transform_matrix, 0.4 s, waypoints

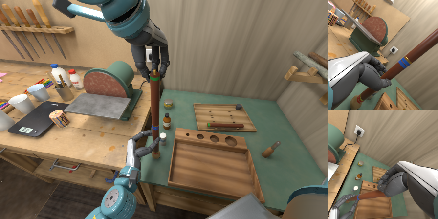R 411 -112 430, 0 1 -100, 53 -85 0, 0, tips 17 43 121, 21 53 124, 4 55 123. L 411 -101 185, 33 -94 -8, -94 -33 0, 19, tips 14 -27 124, 21 -60 126, 5 -62 125. Base. Head -22 44. Camera 133 -31 600, 67 -27 -69, -38 -93 0
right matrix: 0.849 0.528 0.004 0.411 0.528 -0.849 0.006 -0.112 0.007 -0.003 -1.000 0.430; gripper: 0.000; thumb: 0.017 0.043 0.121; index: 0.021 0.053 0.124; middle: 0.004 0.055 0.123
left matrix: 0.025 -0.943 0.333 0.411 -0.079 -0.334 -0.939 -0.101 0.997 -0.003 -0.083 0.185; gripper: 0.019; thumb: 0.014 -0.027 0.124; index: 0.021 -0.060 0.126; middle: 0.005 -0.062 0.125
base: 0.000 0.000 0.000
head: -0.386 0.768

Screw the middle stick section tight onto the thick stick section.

right matrix: 0.849 0.528 0.004 0.411 0.528 -0.849 0.006 -0.111 0.007 -0.003 -1.000 0.430; gripper: 0.044; thumb: 0.015 0.016 0.124; index: 0.022 0.075 0.126; middle: 0.004 0.076 0.125
left matrix: 0.028 -0.943 0.333 0.412 -0.079 -0.334 -0.939 -0.102 0.996 0.000 -0.084 0.185; gripper: 0.004; thumb: 0.021 -0.068 0.106; index: 0.019 -0.032 0.112; middle: 0.005 -0.049 0.119
